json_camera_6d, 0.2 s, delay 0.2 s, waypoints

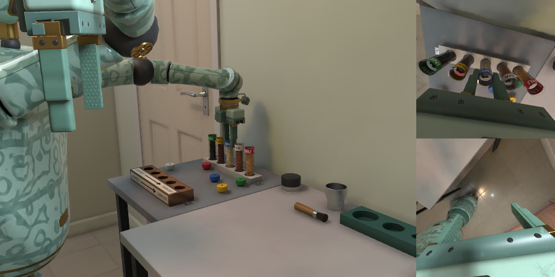R -134 -33 427, 3 97 25, 4 25 -97, 110. L 74 14 1384, 3 97 25, 53 20 -82, 30. Base. Camera 1261, -3 -97 -25
{"right": {"position": [-0.134, -0.033, 0.427], "rotation": [0.999, -0.039, 0.031, 0.040, 0.245, -0.969], "gripper": 0.110}, "left": {"position": [0.074, 0.014, 1.384], "rotation": [0.845, -0.162, 0.510, 0.534, 0.195, -0.823], "gripper": 0.030}, "base": [0.000, 0.000, 0.000]}

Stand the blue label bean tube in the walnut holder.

{"right": {"position": [-0.134, -0.032, 0.427], "rotation": [0.999, -0.043, 0.031, 0.040, 0.245, -0.969], "gripper": 0.110}, "left": {"position": [0.056, -0.036, 1.367], "rotation": [0.846, -0.153, 0.512, 0.533, 0.199, -0.822], "gripper": 0.025}, "base": [0.000, 0.000, 0.000]}
